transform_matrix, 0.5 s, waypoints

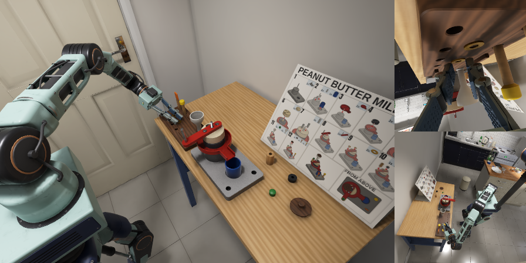R 498 263 44, 27 -82 -50, 95 31 0, 22. Base. Camera 190 -466 640, 36 65 -67, 79 -59 -16
matrix: -0.155 0.950 0.270 0.498 0.474 0.311 -0.823 0.263 -0.867 0.001 -0.499 0.044; gripper: 0.022
base: 0.000 0.000 0.000

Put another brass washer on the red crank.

matrix: -0.150 0.953 0.262 0.497 0.476 0.302 -0.826 0.261 -0.867 0.001 -0.499 0.060; gripper: 0.019
